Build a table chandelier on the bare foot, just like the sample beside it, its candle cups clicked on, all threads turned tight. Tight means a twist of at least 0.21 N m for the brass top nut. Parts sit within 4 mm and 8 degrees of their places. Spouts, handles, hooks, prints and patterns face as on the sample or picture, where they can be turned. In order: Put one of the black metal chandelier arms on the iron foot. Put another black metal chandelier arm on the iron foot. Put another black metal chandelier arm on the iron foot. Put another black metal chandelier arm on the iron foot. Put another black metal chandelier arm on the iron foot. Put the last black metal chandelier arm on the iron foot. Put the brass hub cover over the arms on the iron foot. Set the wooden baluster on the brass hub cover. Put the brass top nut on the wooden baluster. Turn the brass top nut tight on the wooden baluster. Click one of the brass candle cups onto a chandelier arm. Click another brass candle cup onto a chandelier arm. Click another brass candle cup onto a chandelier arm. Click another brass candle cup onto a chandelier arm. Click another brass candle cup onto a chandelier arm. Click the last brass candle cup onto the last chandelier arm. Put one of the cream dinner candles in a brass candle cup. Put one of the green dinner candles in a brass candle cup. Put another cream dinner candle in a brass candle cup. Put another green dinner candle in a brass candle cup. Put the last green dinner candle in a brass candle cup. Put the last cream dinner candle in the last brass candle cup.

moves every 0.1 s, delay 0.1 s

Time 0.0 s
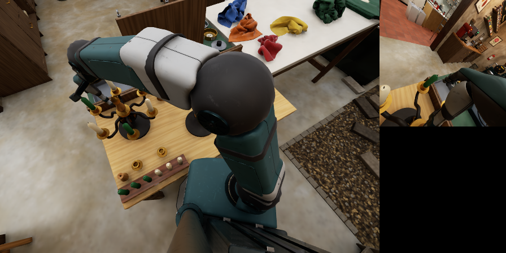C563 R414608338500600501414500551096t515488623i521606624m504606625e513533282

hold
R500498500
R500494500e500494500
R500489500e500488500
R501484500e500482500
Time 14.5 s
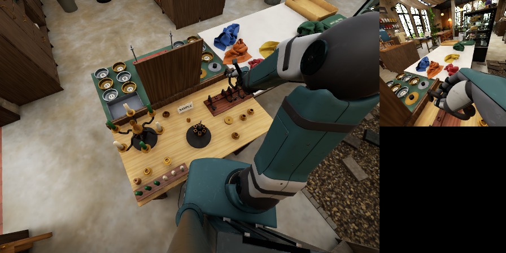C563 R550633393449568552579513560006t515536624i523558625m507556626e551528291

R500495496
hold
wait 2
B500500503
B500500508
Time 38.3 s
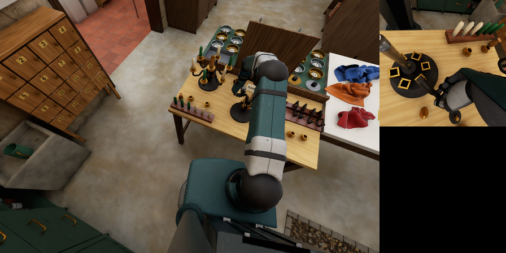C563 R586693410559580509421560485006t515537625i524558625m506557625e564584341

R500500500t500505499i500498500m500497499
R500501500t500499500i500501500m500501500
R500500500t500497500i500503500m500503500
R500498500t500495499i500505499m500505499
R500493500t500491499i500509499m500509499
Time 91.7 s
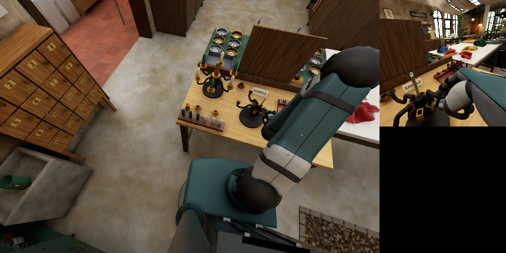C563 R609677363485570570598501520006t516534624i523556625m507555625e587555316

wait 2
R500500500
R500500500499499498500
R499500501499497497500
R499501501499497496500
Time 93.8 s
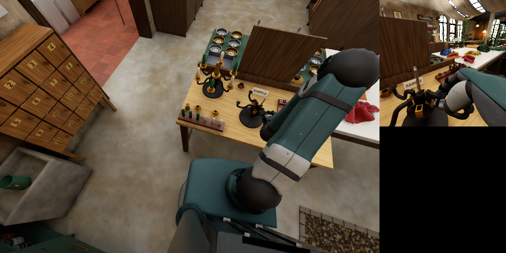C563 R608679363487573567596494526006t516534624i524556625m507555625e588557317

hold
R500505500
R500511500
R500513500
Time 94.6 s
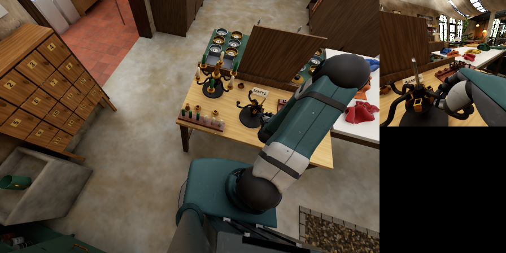C563 R608685363487573567596493526006t516534624i524556625m508555625e590563320

hold
R500500500t500515495i499495499m498492496
Rt500505499i500498500m499497499
Rt500499500i500501500m500501500
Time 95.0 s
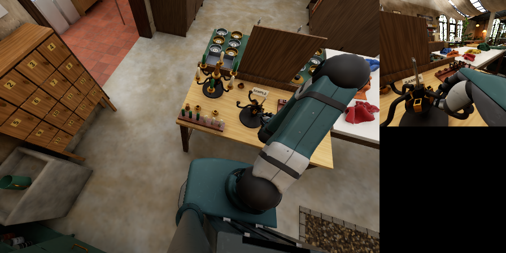C563 R608685363487573567596494526007t516534624i524557626m507555625e590563321

Rt500497500i500503500m501503500
Rt500495499i500505499m501505499
Rt500494500i500507500m500509500
Rt499497500m499507500
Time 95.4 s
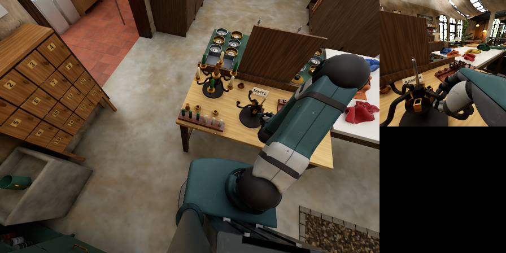C563 R608685363487573567596494526015t516530624i524560625m508559624e590563321

Rt499500500
hold
R500500500498500501500
R501501499495500502500i499500500
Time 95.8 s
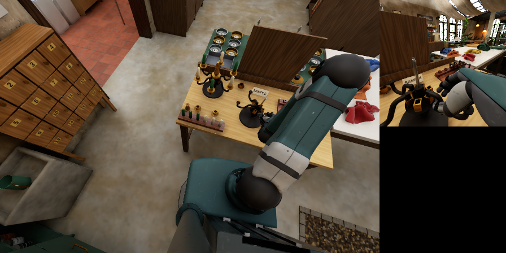C563 R608685363486574566596495526022t515528624i524565626m507565625e590562320

R501502498491499504500
R502503498487498506500
R503504498484498507500
R503505497481497509500
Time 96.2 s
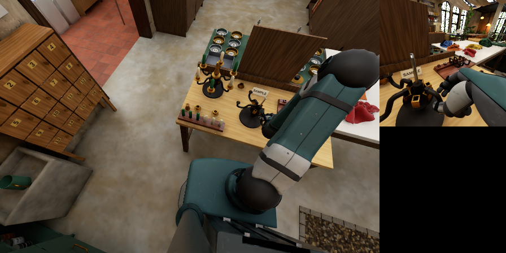C563 R609687361479583552596507528021t515528624i523565626m507565625e588555316

R504506496480497510500
R504506496479496511500
R504506496479496511500
R504506496480496512500
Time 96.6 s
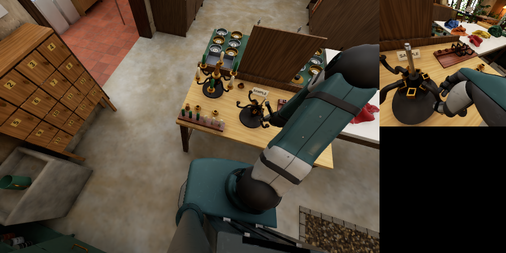C563 R609690359463590523591530527021t515528624i523565626m507565625e587551313

R504507496481495512500
R504508496482495512500
R503507497484496511500
R502506497487497510500
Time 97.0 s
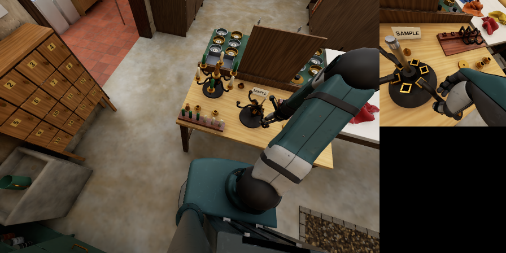C563 R610693357447585496583552522021t515528624i523565626m507565625e590556315

R502504497491497507500
R501502499494498504500
hold
hold
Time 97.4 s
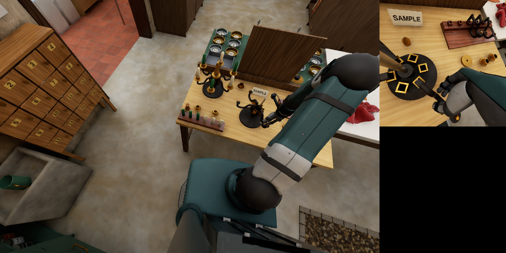C563 R610694356442580486578560518021t515528624i523565626m507565625e591559317

R500500499500500500500
hold
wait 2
R500501500500501500500
R499501500
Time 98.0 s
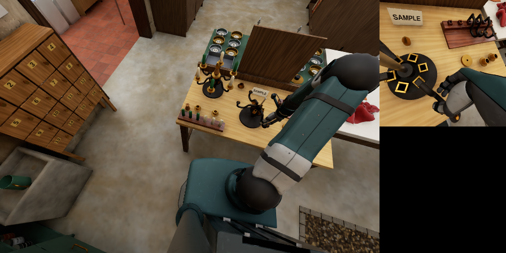C563 R611694355442580486578560518021t515528624i523565626m507565625e592559317

R499501500500501500500
hold
hold
hold
Rt500505500i500495500m500496501
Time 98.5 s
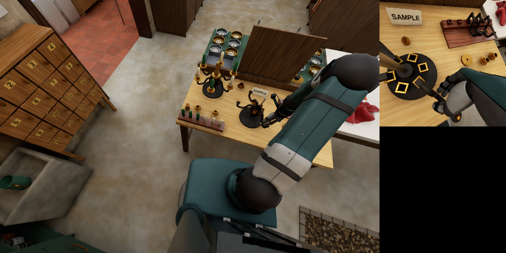C563 R610694355441580487578560517021t515528624i523565626m507565625e591559317

hold
Ri500494500m500495500
Rt500504500i500494500m500494500
Rt500504500i500494500m500494500
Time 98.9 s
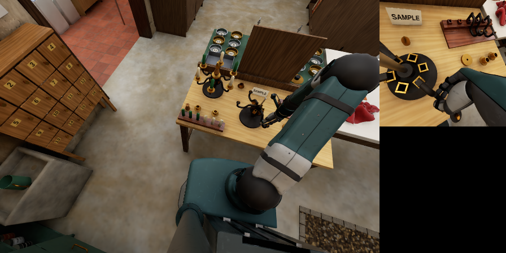C563 R610694355441580487578560517010t515533624i524558626m507560625e591559317

Rt500499500m500495500
Rt500504499i500497499m500498499
Rt501512496i499494497m499496497
Rt502520493i498492496m499493496
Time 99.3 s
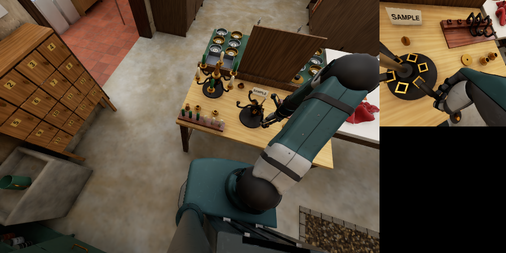C563 R610694355441580487578560517008t515534624i524556626m506557625e591559317

Rt502520493i498490496m499492496
hold
hold
R500494500
R500487500
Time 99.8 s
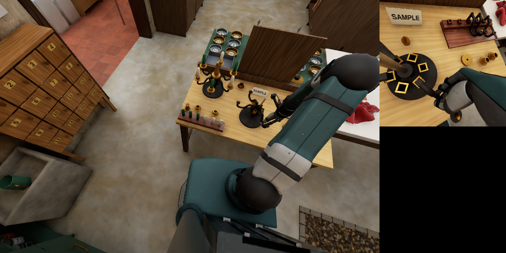C563 R610694355441580487578560517006t515535624i525556625m506557625e591559317

R500481500500498500500
R502476501500494500500
R509474506500484500500
R518475511500474500500
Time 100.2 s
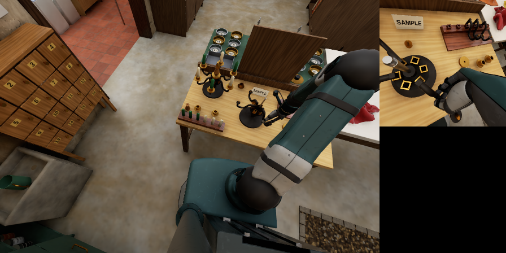C563 R611685356443580483577560523006t515535624i525556625m506557625e589553313

R528480516500468500500
R534487520499466500500
R534491523499465500500
R529493526500465500500
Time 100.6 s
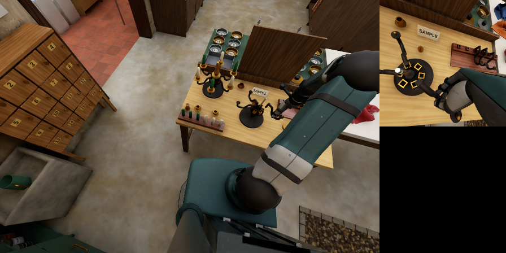C563 R624677363457580458557560556006t515535624i525556625m506557625e593559316

R518493530500465500500
R507493532500465500500
R495494532500464500500
R487495531500464500500
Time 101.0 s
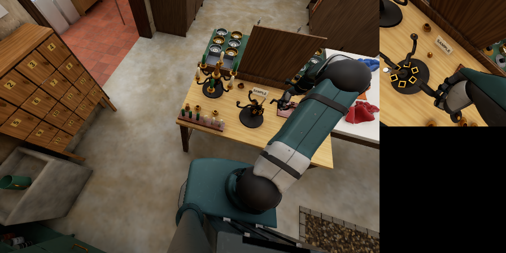C563 R631674375485580441520561577006t515535624i525556625m506557625e593569323

R482497529500465500500
R480500527500465500500
R481508524500465500500
R483516521501466500500
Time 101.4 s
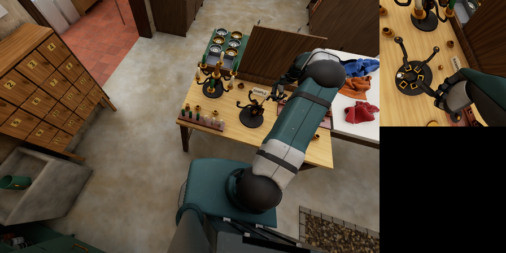C563 R625674388517580442477561576006t515535624i525556625m506557625e587574330

R487522515501469500500
R492524508500473500500
R496520502500482500500
R499513500500491500500
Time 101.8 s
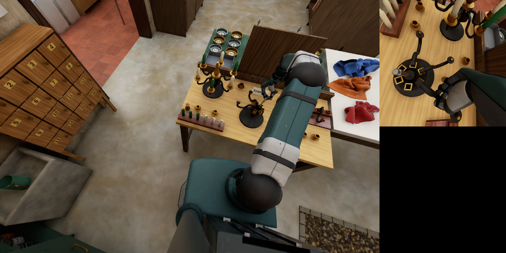C563 R621683394540580455446560559006t515535624i525556625m506557625e584580334

R500506499
R500502500500499500500i497489496
R500500500
hold
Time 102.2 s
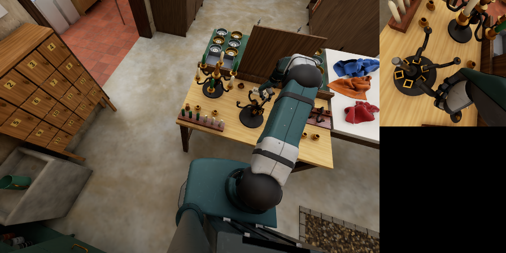C563 R621686394542580457443560556006t515535624i524555626m506557625e584582334

hold
hold
hold
R500501500501502500500
R500502500502503499500
